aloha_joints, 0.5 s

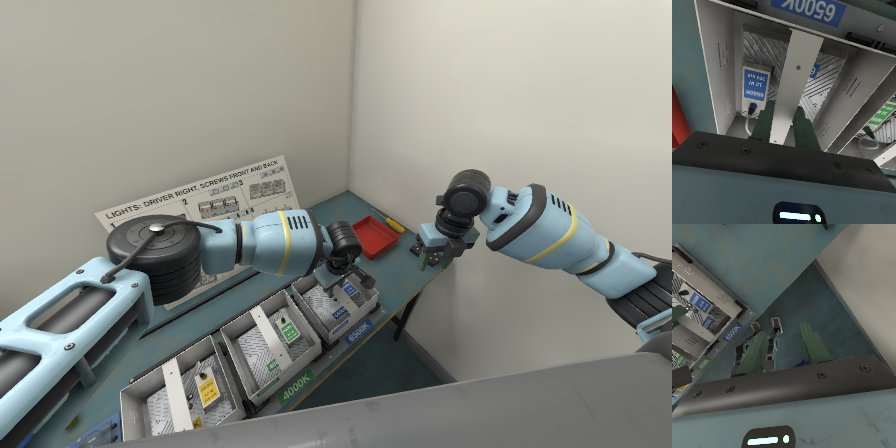R joints 65 54 -53 112 74 -103 49, 417 -296 198, 0 1 -100, 0 -100 -1, 46. L joints 93 -4 -110 71 -98 72 -70, 457 -56 82, 10 8 -99, -52 85 1, 26. Torso joints 507. Base. Head -8 42. Camera 110 -12 639, 74 -10 -67, -14 -99 0
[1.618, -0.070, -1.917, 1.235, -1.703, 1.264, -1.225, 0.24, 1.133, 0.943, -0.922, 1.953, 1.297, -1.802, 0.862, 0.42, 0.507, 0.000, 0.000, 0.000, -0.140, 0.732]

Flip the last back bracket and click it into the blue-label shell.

[1.607, -0.076, -1.923, 1.218, -1.709, 1.254, -1.230, 0.00, 1.136, 0.942, -0.920, 1.950, 1.297, -1.803, 0.859, 0.42, 0.506, 0.000, 0.000, 0.000, -0.141, 0.730]
